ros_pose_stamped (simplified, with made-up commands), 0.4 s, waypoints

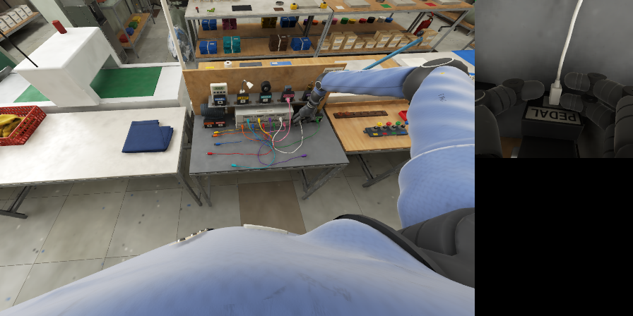R 907 -519 24, 11 2 -99, -11 99 0, 22, tips 0 -24 159, 15 22 160, -15 19 160. Base. Camera 127 -14 878, 52 -3 -85, -6 -100 -1
pose: {position: {x: 0.9073, y: -0.5188, z: 0.0237}, orientation: {x: -0.055, y: 0.997, z: 0.005, w: 0.056}}
gripper: {position: 0.0222}
thumb: {thumb_x: 0.0000, thumb_y: -0.0239, thumb_z: 0.1593}
index: {index_x: 0.0152, index_y: 0.0222, index_z: 0.1598}
middle: {middle_x: -0.0152, middle_y: 0.0194, middle_z: 0.1597}
base: {forward: 0.0000, left: 0.0000, turn_left: 0.000}

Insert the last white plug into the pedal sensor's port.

pose: {position: {x: 0.9076, y: -0.5172, z: 0.0246}, orientation: {x: -0.055, y: 0.997, z: 0.002, w: 0.055}}
gripper: {position: 0.0263}
thumb: {thumb_x: 0.0000, thumb_y: -0.0247, thumb_z: 0.1591}
index: {index_x: 0.0152, index_y: 0.0230, index_z: 0.1605}
middle: {middle_x: -0.0152, middle_y: 0.0273, middle_z: 0.1604}
base: {forward: -0.0002, left: 0.0000, turn_left: -0.001}
